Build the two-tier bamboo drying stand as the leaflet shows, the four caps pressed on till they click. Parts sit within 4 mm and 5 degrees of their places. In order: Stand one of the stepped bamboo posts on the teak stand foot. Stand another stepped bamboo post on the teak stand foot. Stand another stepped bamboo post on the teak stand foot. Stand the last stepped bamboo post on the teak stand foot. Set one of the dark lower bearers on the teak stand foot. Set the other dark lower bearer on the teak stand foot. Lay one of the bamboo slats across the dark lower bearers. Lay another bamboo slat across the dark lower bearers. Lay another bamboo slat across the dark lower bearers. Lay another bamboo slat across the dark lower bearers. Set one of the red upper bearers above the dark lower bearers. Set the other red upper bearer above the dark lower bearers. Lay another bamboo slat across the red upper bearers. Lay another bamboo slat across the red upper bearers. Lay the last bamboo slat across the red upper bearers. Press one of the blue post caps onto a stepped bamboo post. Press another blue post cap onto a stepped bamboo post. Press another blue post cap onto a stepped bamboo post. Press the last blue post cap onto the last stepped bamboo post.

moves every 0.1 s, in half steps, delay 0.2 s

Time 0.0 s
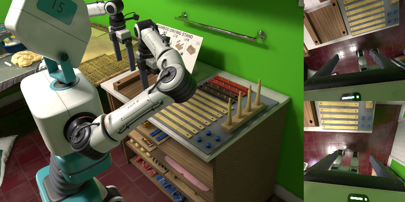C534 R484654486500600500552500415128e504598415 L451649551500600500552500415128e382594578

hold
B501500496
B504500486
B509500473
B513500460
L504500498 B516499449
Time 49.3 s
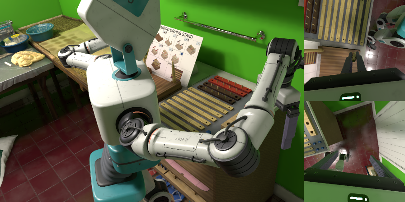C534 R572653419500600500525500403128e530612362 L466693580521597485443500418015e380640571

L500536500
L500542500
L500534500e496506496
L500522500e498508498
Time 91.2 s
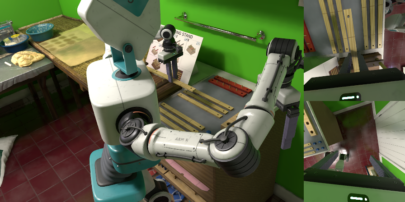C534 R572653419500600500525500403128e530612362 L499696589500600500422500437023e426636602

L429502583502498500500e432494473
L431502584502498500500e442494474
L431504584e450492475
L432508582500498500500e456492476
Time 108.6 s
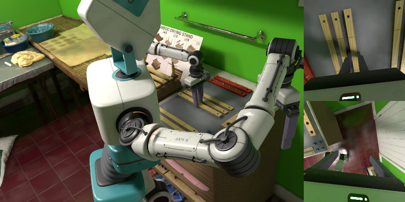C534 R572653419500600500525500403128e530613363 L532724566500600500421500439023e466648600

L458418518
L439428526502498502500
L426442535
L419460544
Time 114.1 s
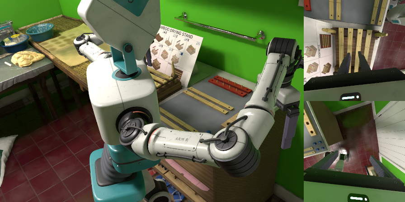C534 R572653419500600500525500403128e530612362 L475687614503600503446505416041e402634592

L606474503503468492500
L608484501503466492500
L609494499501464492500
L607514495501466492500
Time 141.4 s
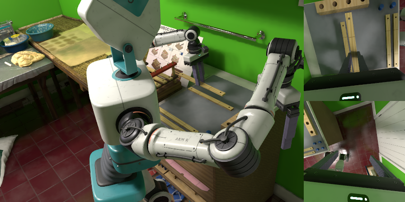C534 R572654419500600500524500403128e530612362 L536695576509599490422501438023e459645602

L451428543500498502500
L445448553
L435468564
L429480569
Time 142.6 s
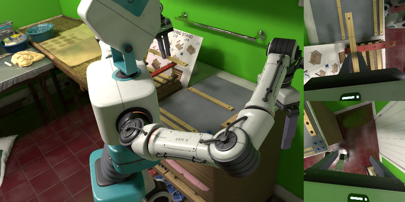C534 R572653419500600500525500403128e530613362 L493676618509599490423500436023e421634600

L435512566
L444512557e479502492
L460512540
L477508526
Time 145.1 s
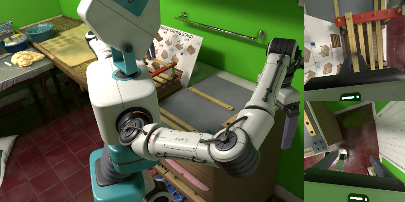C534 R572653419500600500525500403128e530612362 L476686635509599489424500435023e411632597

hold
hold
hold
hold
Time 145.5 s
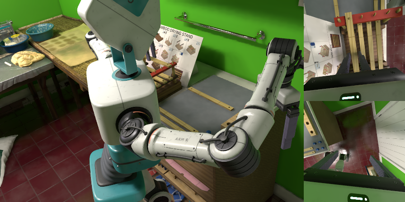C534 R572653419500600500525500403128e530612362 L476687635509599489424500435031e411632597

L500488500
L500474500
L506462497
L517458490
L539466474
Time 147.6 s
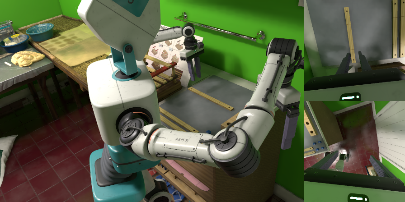C534 R572653419500600500524500403128e530613363 L537706589508599489422500437034e457647602

L551554457500502498500
L535538469
L520522482
L511508493
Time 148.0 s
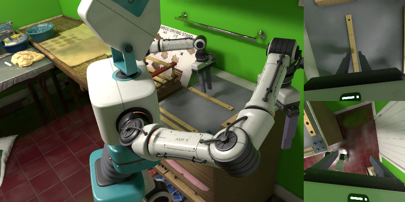C534 R572653419500600500525500403128e530613363 L548718580508599489421499438034e468653599

L502502498
L500500500
hold
hold
hold
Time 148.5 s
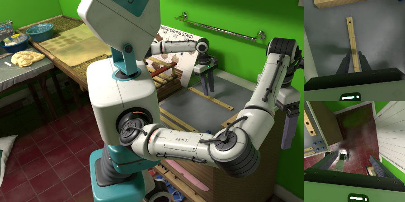C534 R572653419500600500525500403128e530613363 L549719579509599489421500438034e469654598

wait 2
L500516500
L500532500
L500538498
L500534498
L500522500
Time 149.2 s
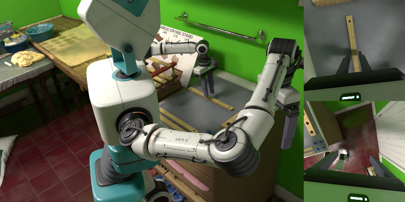C534 R572653419500600500525500403128e530613363 L549724579508599489421500438034e469655598

hold
hold
L498498500500500500466
hold
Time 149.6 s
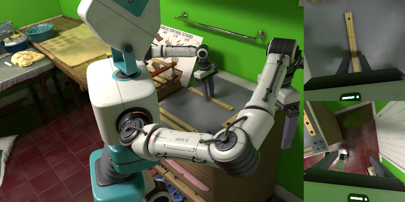C534 R572653419500600500525500403128e530613363 L549727579508599489421500438034e469656597

L500500500
hold
hold
hold
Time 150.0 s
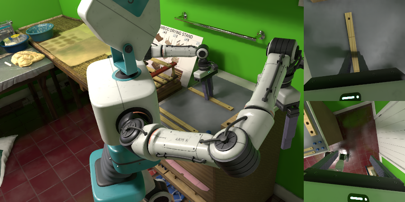C534 R572653419500600500525500403128e530613363 L549727579508599489421500438023e469656598

L500488500
L500470500
L498446504
L493428509
L481418528
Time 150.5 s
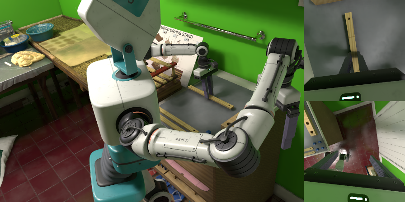C534 R572653419500600500524500403128e530613363 L549721579509599489421500438023e469654598

L465416547500502500500
L456420558
L451426564
L447430567
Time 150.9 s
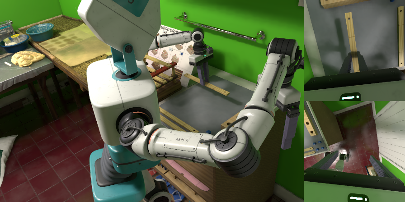C534 R572653419500600500525500403128e530613363 L542703588509599489421501439023e462648601

L443432567e457470510
L437436564e451468509
L430442559
L418452554
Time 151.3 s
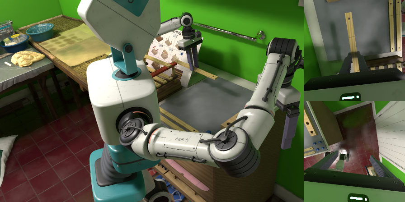C534 R572653419500600500524500403128e530613362 L530687603509599489421501439023e451641604

L411460549
L403470543500498502500
L400480536
L396488534500496502500
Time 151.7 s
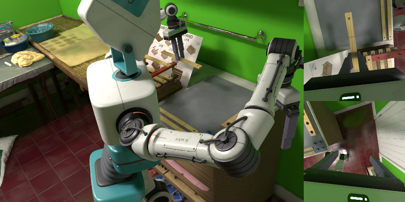C534 R572653419500600500525500403128e530613363 L510678614509599489421501438023e436638604

L394492534
L394494536500498500500
L396500534500496500500
L404508531
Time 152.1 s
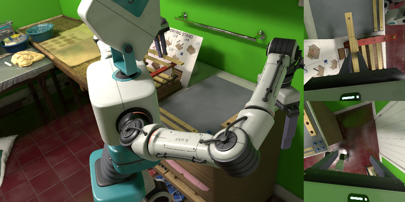C534 R572653419500600500525500403128e530613363 L487676622509599490422501437023e416634599

L417512526500498502500
L440514518
L463512512
L483506506
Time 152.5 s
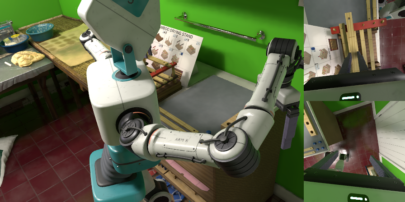C534 R572653419500600500525500403128e530613363 L469679627509599489424500435023e403631592

hold
hold
hold
hold
hold
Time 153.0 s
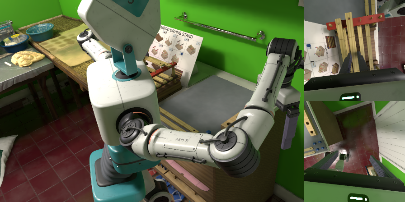C534 R572653419500600500524500403128e530613363 L467679628509599490424500435023e402631591

L500508502500498500500
L500516502
L498522500
L498524500
L500524500
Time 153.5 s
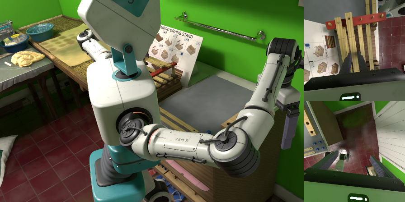C534 R572653419500600500525500403128e530613363 L467682628509599490424500435023e402631591

L500520500
hold
L500502500
hold
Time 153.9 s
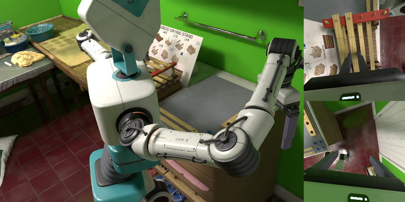C534 R572653419500600500525500403128e530613363 L467686628509599490424500435023e401630591

hold
L500502502500500500510
L500502500500500500508
L500502500
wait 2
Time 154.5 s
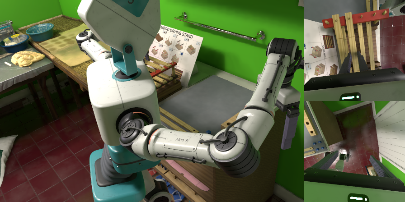C534 R572653419500600500525500403128e530613363 L467687628509599490424500435033e401631591

hold
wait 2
L500488500
L500474498
L505462492
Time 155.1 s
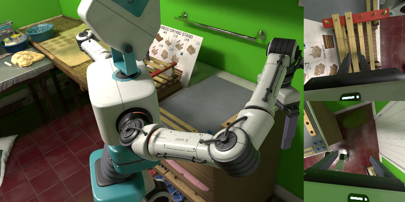C534 R572653419500600500525500403128e530613363 L467686628509599490424500435031e401630591

L508458483
L518466458500500502500
L529480433502502502500e502506502
L537496415502502502500
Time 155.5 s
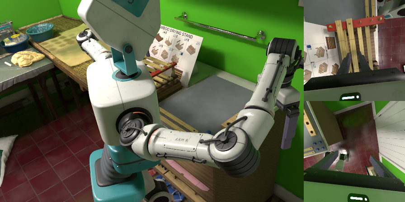C534 R572653419500600500525500403128e530613363 L469677623509599490424500435031e402630591

L540506405502502502503
L542514402502502502500
L542520404502502502500
L540528403502502502500
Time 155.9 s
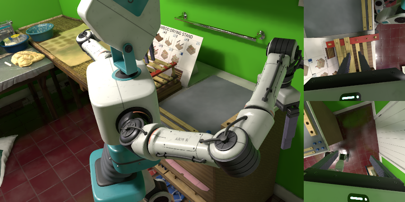C534 R572653419500600500524500403128e530612362 L477678603507600493423501436034e402631592

L540536405500500502500
L539548411500500502500
L537558415500502502500
L534562417502502502500
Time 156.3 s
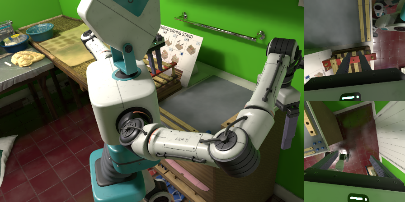C534 R572653419500600500524500403128e530612362 L486686583504600495423500436034e409631596

L534562419502502502500
L532564421502502502500
L532564421
L530564421502500502500
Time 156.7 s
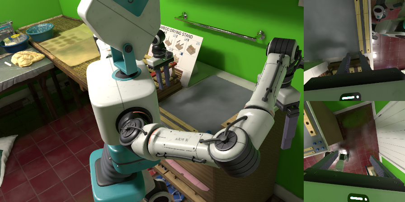C534 R572653419500600500525500403128e530612362 L493700565502600498422500437034e425636602

L528564422502500502500
L523558426502502502500e597546500
L517550433e583538492
L509534451
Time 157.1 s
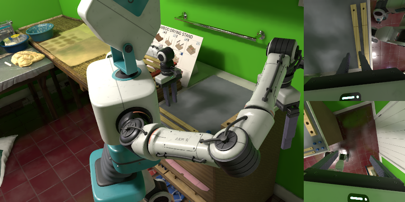C534 R572653419500600500525500403128e530612362 L499714548500600499422499438034e448646603

L503522470500500500500
L501510486
L500502496
hold
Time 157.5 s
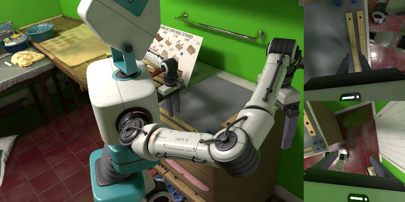C534 R572653419500600500525500403128e530612362 L500719541500600500422500438034e457651602

hold
hold
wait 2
L500516500
L500532500
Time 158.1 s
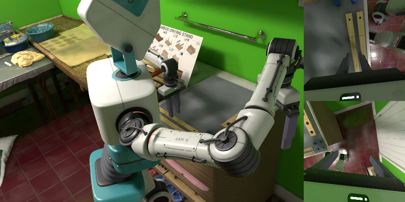C534 R572653419500600500525500403128e530612362 L500719541500600500421500438034e457651602

L500538500500502498500
L500536500
L500522500
hold
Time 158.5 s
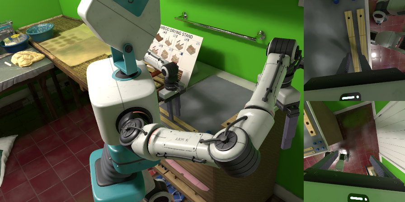C534 R572653419500600500525500403128e530612362 L500726541500600500421500439034e456654601

hold
L500500500500500500466
hold
hold
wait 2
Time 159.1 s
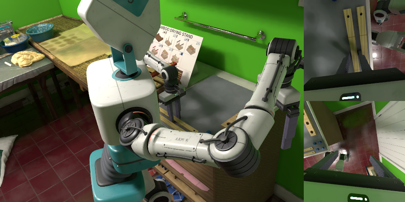C534 R572653419500600500525500403128e530612362 L500728541500600500421500439026e456654601

hold
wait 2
L500486500
L500472500
L502454502
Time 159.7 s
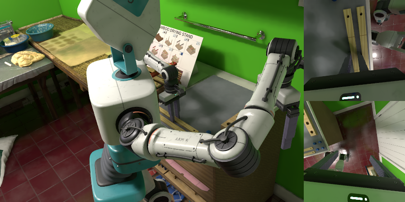C534 R572653419500600500525500403128e530612362 L500727540500600500421500439023e456654601

L504438504
L505420511502498502500
L502408516
L496400522502498502500
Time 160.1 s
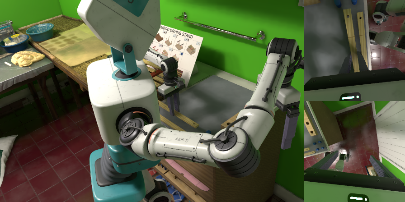C534 R572653419500600500525500403128e530612362 L501713542500600500421500438023e456649602

L487398525502496502500
L481400532
L474408540500496502500
L467426549500496502500
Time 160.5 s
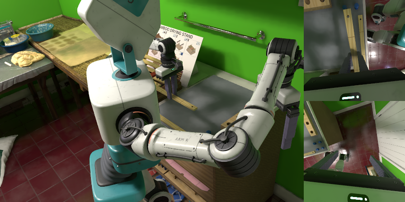C534 R572653419500600500525500403128e530612362 L499691547500600501423501437023e453641603

L460448560
L454470576
L451486590502498500500
L448494595
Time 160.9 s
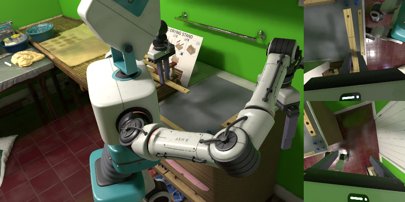C534 R572653419500600500525500403128e530612362 L490679560499600501424500435023e435636603

L448496595e385490464
L449498593500500500500e405496460
L448500595e418482456
L448500595e428460453
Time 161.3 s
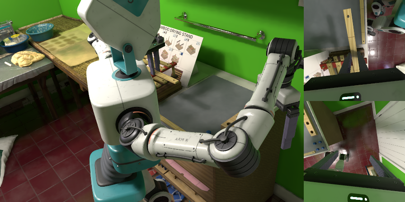C534 R572653419500600500525500403128e530612362 L479677581500600500424500435023e409634596

L450498596e440452454
L452498598e457466464
L450502596e472486475
L455508588
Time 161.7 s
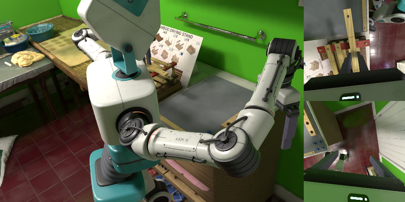C534 R572653419500600500524500403128e530612362 L468677602500600500424500435023e396625586

L460510576500500500500
L473512554
L485510533
L494506516
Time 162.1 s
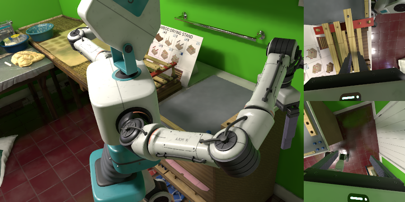C534 R572653419500600500525500403128e530612362 L459679619500600499424499435023e394625584

hold
L500500500
hold
hold
hold
